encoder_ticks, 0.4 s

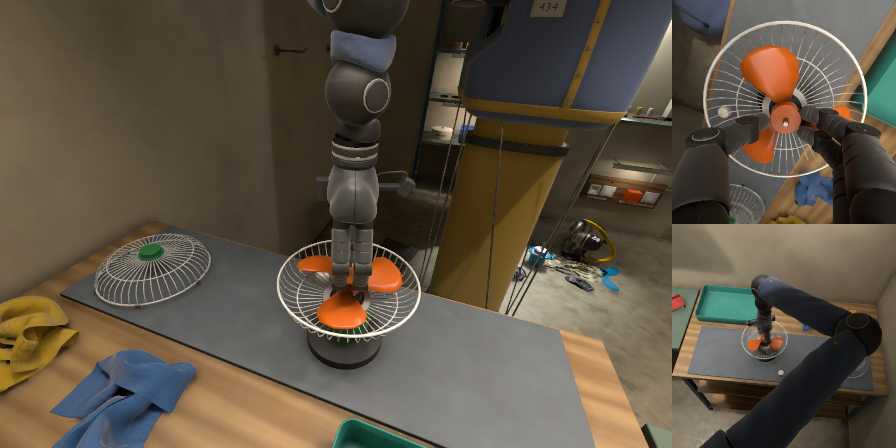R joints 97 41 -114 99 -69 3 122, 773 -273 173, -1 1 -100, 91 42 -1, 39, tips 0 -31 177, 15 30 178, -15 30 178. Torso joints 861. Base. Camera 1147 -139 490, -79 -34 -51, -41 91 4
3147,2518,747,3172,1259,2077,3438,39,0,-31,177,15,30,178,-15,30,178,861,0,0,2048

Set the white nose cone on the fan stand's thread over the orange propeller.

3190,2556,733,3226,1245,2089,3273,35,0,-27,176,15,29,178,-15,27,177,862,0,0,2048
